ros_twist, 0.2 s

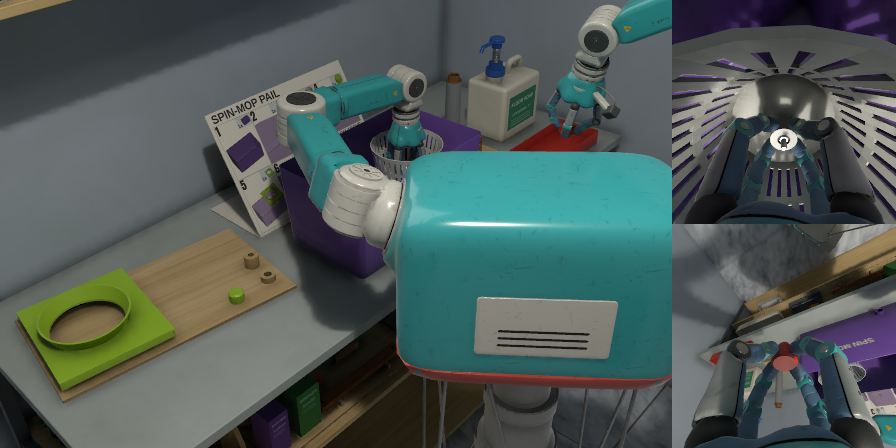R 381 -95 309, 26 12 -96, 30 93 20, 21, tips 0 -17 122, 18 0 123, 0 17 122, -16 0 122. L 553 219 111, 1 -1 -100, 89 -45 1, 21, tips 0 16 123, 16 0 122, 0 -18 123, -18 0 123. Base. Camera -936 163 961, 82 13 -55, 12 -99 -5

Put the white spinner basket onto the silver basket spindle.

right_twist: {linear: {x: 0.000, y: 0.000, z: 0.000}, angular: {x: 0.00, y: 0.00, z: 0.00}}
right_gripper: {position: 0.006}
right_thumb: {thumb_x: 0.000, thumb_y: 0.000, thumb_z: 0.000}
right_index: {index_x: 0.000, index_y: 0.000, index_z: 0.000}
right_middle: {middle_x: 0.000, middle_y: 0.000, middle_z: 0.000}
right_ring: {ring_x: 0.000, ring_y: 0.000, ring_z: 0.000}
left_twist: {linear: {x: 0.004, y: -0.001, z: -0.004}, angular: {x: 0.01, y: 0.03, z: 0.00}}
left_gripper: {position: 0.006}
left_thumb: {thumb_x: 0.000, thumb_y: 0.065, thumb_z: 0.049}
left_index: {index_x: 0.080, index_y: 0.000, index_z: 0.070}
left_middle: {middle_x: 0.000, middle_y: -0.085, middle_z: 0.070}
left_ring: {ring_x: -0.088, ring_y: 0.000, ring_z: 0.069}
cmd_vel: {linear: {x: 0.000, y: 0.000}, angular: {z: 0.00}}
